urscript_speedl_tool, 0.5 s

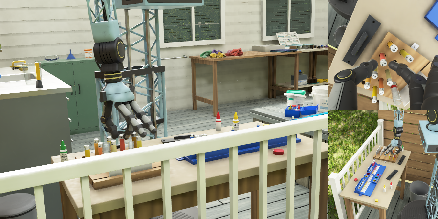R -165 347 1259, 6 100 -4, 81 -7 -58, 25, tips 0 -25 176, 30 120 161, 0 23 178, -30 124 157. Camera 432, -1 21 98, 100 5 0

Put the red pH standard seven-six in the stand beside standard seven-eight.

speedl(in_tool([0.000, -0.001, 0.004, 0.00, 0.00, 0.00]), a=5)
rq_move(216)
set_thumb([0.000, 0.005, 0.000])
set_index([0.000, 0.001, 0.000])
set_middle([0.000, 0.000, 0.000])
set_ring([0.000, 0.000, 0.000])
